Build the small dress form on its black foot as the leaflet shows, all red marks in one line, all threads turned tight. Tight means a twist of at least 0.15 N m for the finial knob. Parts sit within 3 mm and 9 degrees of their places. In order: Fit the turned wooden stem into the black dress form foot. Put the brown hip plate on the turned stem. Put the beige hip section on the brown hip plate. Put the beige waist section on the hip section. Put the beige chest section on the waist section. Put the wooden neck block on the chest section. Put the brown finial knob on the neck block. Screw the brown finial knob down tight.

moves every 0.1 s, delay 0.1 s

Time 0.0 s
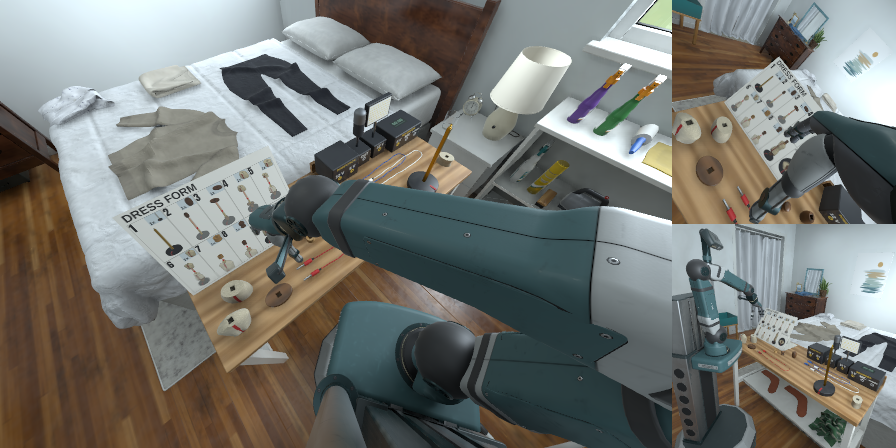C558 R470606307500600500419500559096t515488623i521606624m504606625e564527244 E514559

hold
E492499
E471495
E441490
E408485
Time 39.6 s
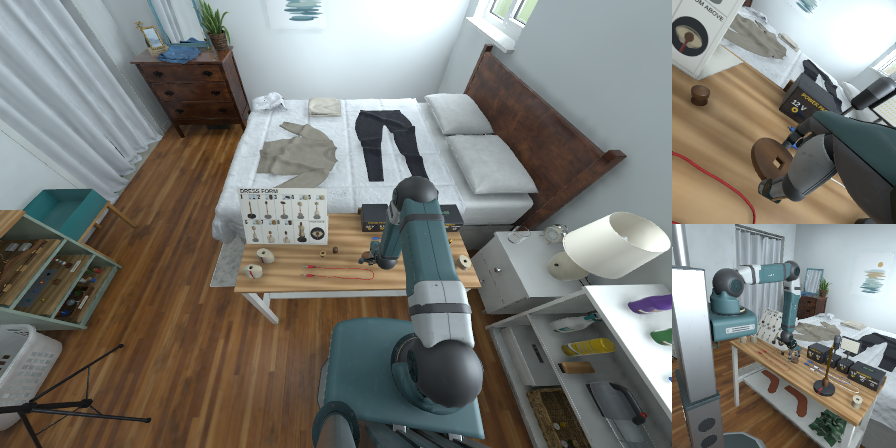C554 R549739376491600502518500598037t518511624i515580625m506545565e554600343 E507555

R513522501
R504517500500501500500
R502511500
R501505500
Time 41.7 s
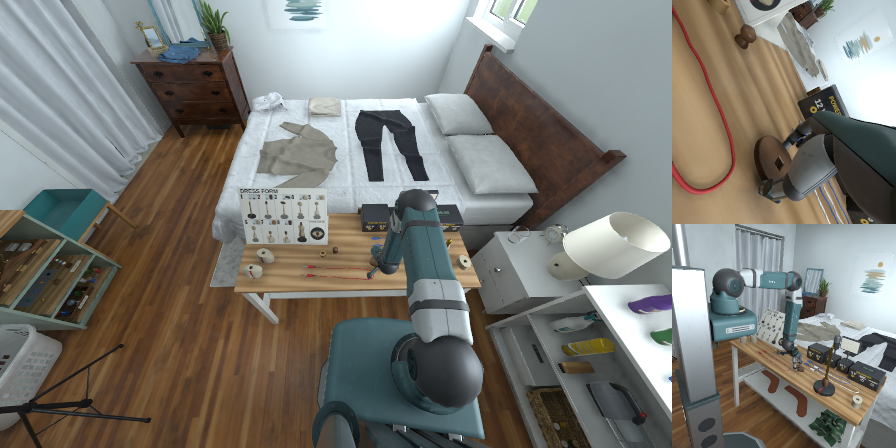C554 R554748376528596509470500595037t517511625i515580625m506545565e553608344 E507555

R498502497508481484500
R498503497507485486500
R498502498506489490500
R499502499504494494500
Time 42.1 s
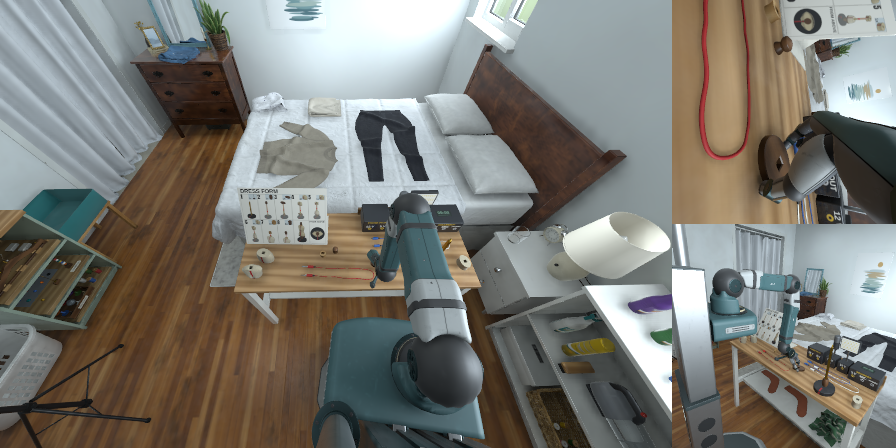C554 R554748376543586527447500585037t516511625i515580625m506545565e550612344 E507555

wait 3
R499501500
hold
hold
Rt501506500i501495500
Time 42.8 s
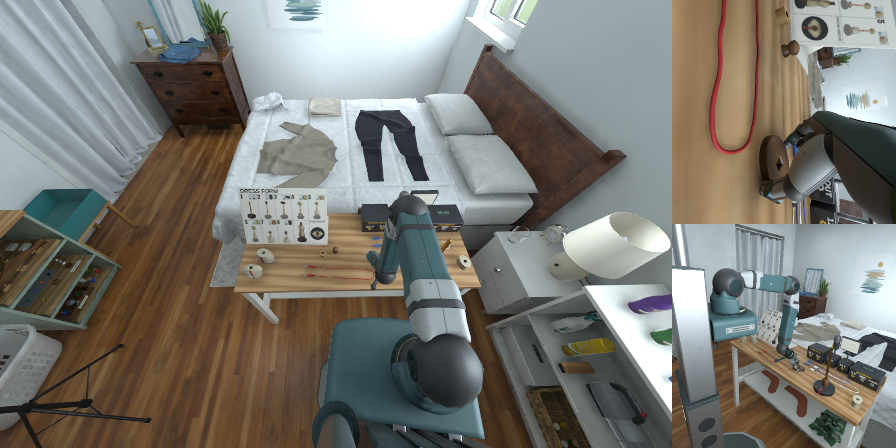C554 R554748376545584530444500583037t516511624i515580625m506545565e550614344 E507555

Rt500502500i500498500
Rt500499500i500501500
Rt500497500i500503500
Rt500495500i500505500
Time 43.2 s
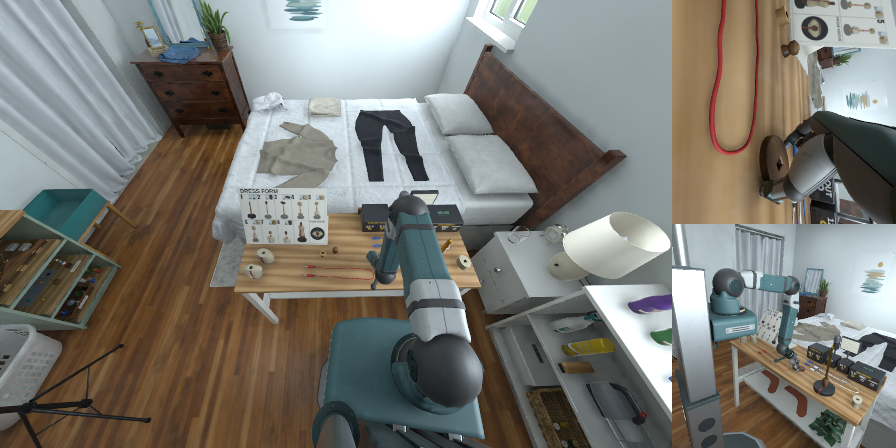C554 R554748376545584530444500583038t515510624i515582625m506545565e550614344 E507555

Rt500482500i500518500m500499504
Rt501475497i500522498m500499507
Rt501475494m500499507
Rt501492497m500500505
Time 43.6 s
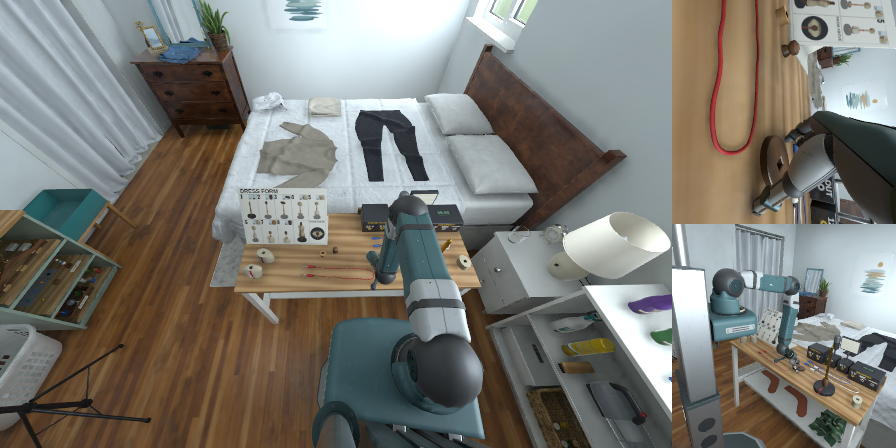C554 R554749376545584530444500583068t515490624i515601625m506544570e550614344 E507555

Rt500501500m500500503
hold
Rm500500501
hold
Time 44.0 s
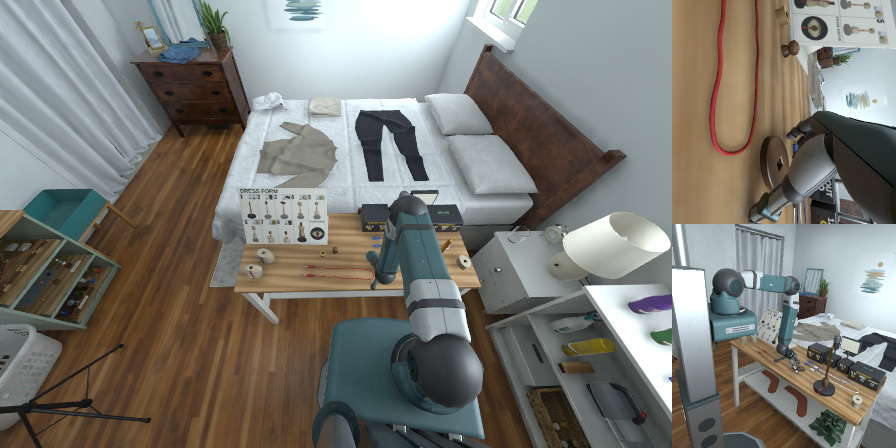C554 R554749376545584530444500583072t516487622i515605623m506543574e550614344 E507555

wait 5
R500498500
R496492497500499500500
R492484494500498500500
R486473490500496500500
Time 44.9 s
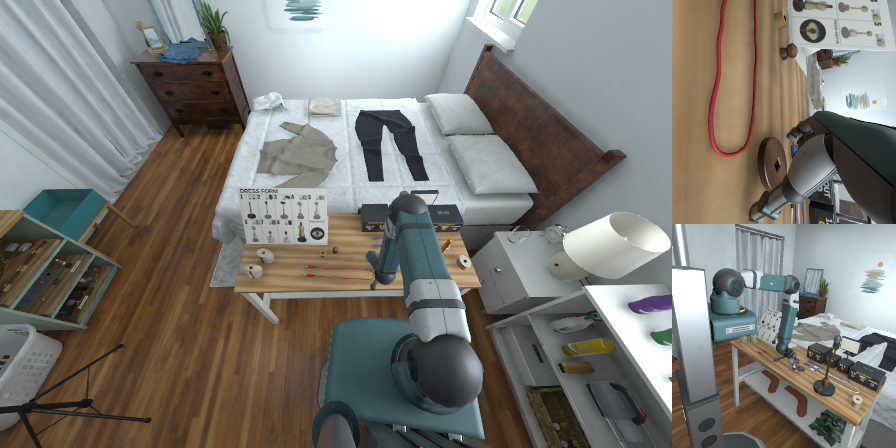C554 R552745374544584531443500582072t516487623i515605623m506544574e548611344 E507555

R482466487501495500500
R486470487503497500500
R493480488505499501500
R498491493504500501500
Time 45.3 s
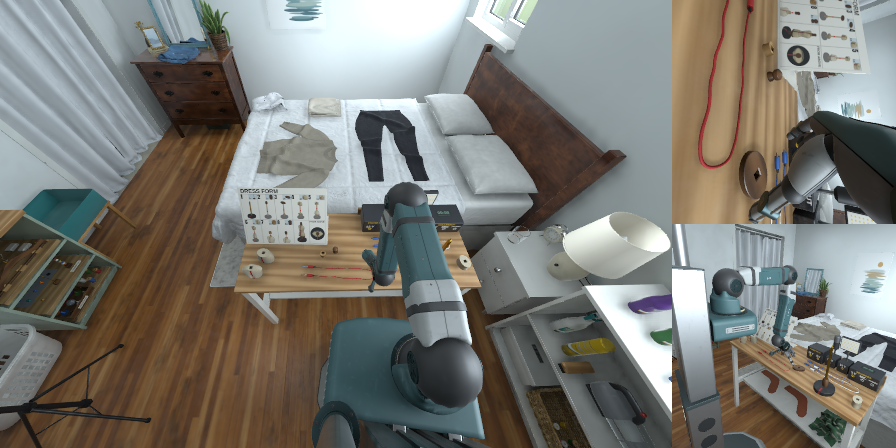C554 R547733369542583536439496579072t516487623i515605623m506544574e544601343 E507555

hold
R500500500
hold
hold
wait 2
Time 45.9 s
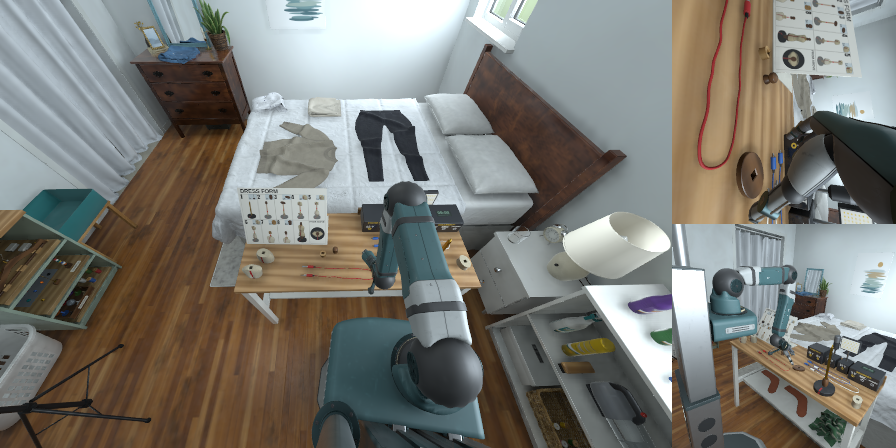C554 R547732369542583538439495579072t516487623i515605623m506544574e544601343 E507555

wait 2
Ri501500501m500500503
Ri503500500m499501517
Ri505500501m498520540
Ri505500500m498544546
Rm499555533
Rm500545512
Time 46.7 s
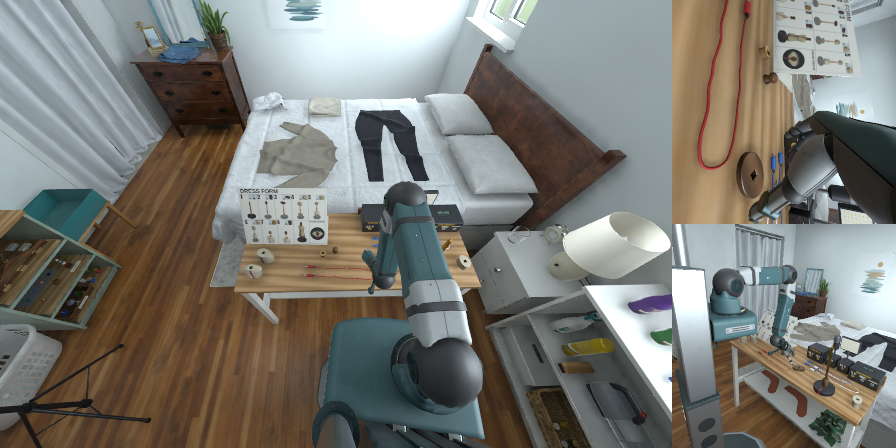C554 R547733369542583538439495579081t516487623i520607624m504560613e544601343 E507555

Rm500525501
hold
Rt500502501i500501500m500500499
R504506503500501500500t500512502i500491500m500488500
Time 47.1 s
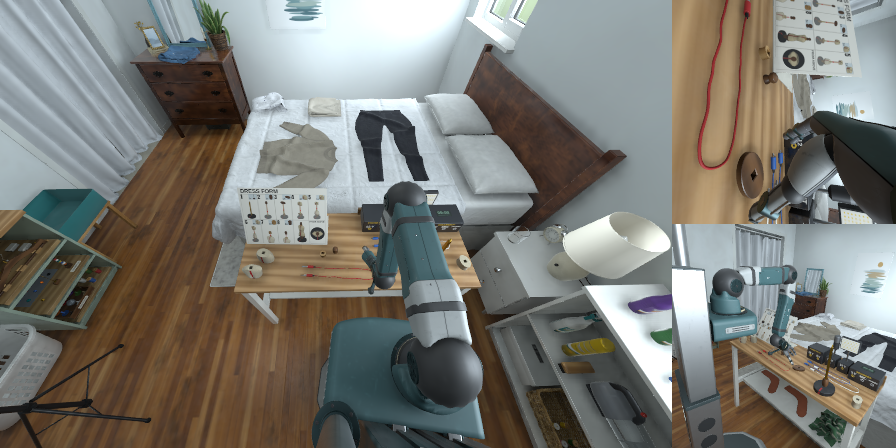C554 R547733369542583538439495579096t516487622i521601626m504605625e544601343 E507555

R509514508499503501500
R512522512499504501500t500508501i501497499m500494500
R514526513500504501500t499504500i501499499m500497500
R514526511500504500500t499504500i500499500m500498500
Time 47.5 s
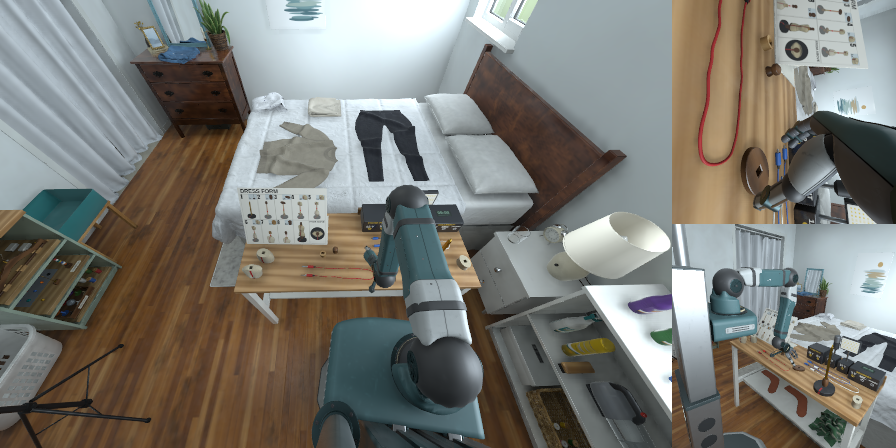C554 R550740372543583535442495582081t516498625i521594625m504594625e548609344 E507555

R513523509500503500500t500501500i500499500m500499500
R508515507500502500500t500501500
R504506503
hold
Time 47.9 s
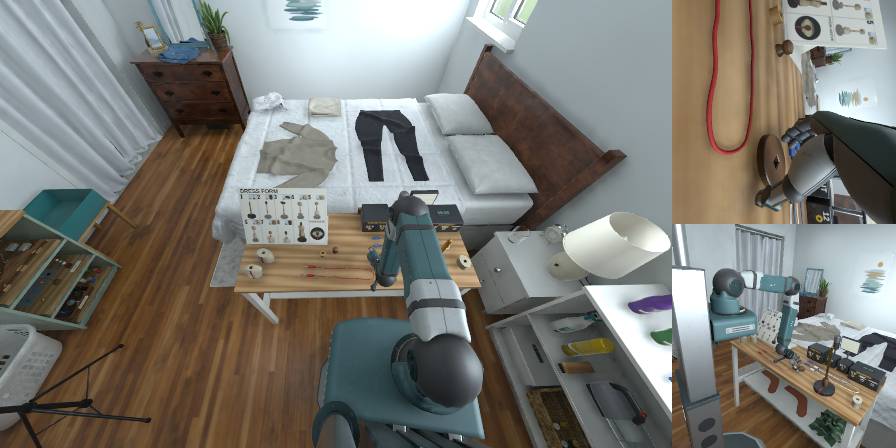C554 R555748376544583533446495584078t515501624i521593625m504593625e550615344 E507555

hold
R499500500t500501500i500499500m500499500
Rt500512500i500488500m500488500
R500500500
Rt500511500i500488500m500488500
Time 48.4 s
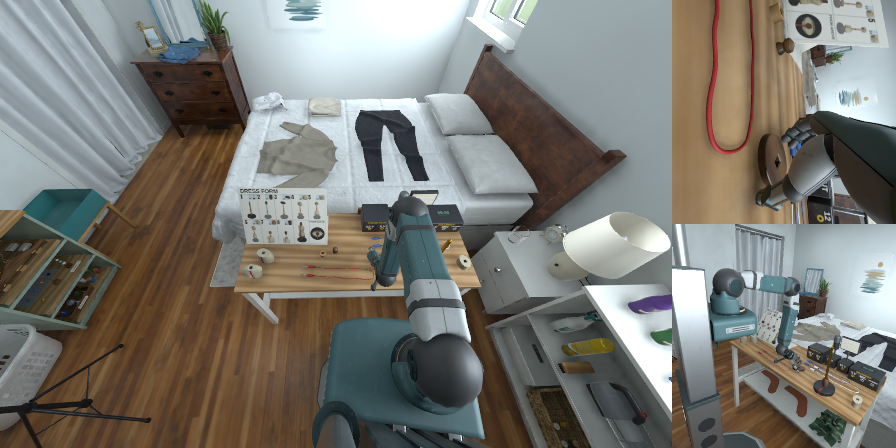C554 R555748376544583533446495584066t515507625i521587625m504587625e550615344 E507555

Rt500499500i500499500m500499500
Rt500503500i500497500m500500499
Rt500505500
R500501499503497497500t500506500i500496500m500498500
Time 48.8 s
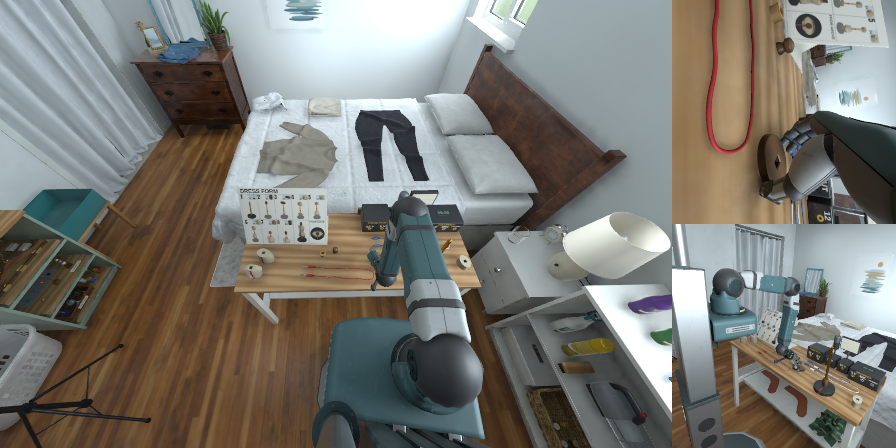C554 R555748376544583533446495584056t515511625i521582625m504582625e551615344 E507555

R499501498507493492500t501506500i500495500
R499501498509491489500m500498500
R499502498509492490500i500494499m500498500
R499501498507495493500t500506499
